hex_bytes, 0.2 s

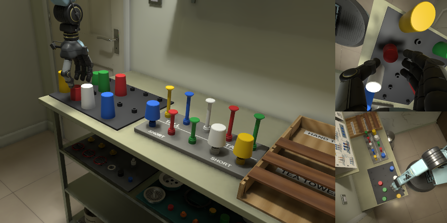R -370 438 1159, 2 100 5, 31 -5 95, 58, tips 0 -42 176, 30 39 178, 0 40 178, -30 39 178. Camera 540, 3 44 90, 100 -6 0

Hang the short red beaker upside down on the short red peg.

7F47FA8628008008009E3800800800800800800800800800800800800
